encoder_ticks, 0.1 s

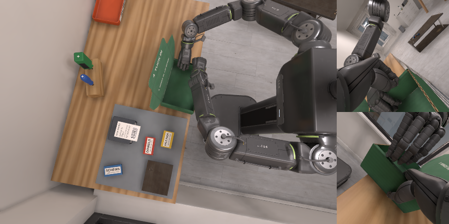R joints 34 51 -48 84 103 -64 -77, 472 -225 840, 2 14 -99, 7 99 14, 6, tips 14 35 103, 18 54 105, 3 52 103, -10 50 101, -23 54 92. L joints 87 -1 -119 82 -48 15 121, 411 -200 907, 8 -24 -97, 25 94 -22, 0, tips 12 -34 104, 18 -42 105, 3 -41 105, -11 -42 102, -23 -44 92. Torso joints 767. Base. Camera 564 171 1865, -1 -13 -99, -100 -6 2
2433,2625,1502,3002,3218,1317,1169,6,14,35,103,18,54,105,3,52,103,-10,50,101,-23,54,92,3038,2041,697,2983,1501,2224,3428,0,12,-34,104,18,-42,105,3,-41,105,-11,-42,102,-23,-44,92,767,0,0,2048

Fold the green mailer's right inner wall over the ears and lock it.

2436,2625,1504,3002,3221,1312,1171,0,13,38,102,17,51,105,3,51,102,-10,48,100,-23,52,92,3025,2034,690,2967,1496,2225,3422,0,13,-38,103,18,-40,105,3,-40,104,-11,-43,102,-23,-45,92,766,0,0,2048
